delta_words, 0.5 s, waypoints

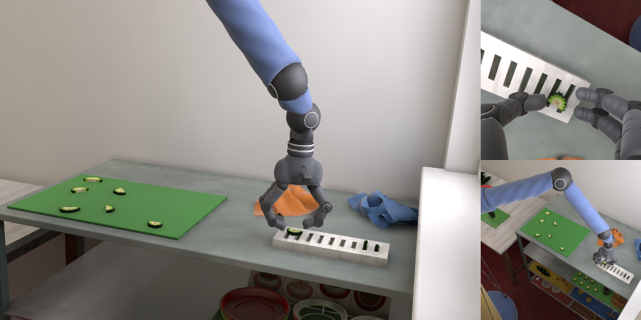R 147 469 1179, -1 100 0, -100 -1 -6, 40, tips 0 -32 158, 15 30 160, -15 30 160. Base. Camera 515, 1 26 97, 100 -5 0

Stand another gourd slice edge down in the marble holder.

R right 5 down 24 away 4 tipaway 0 close 3t500502500i500498500m500498500
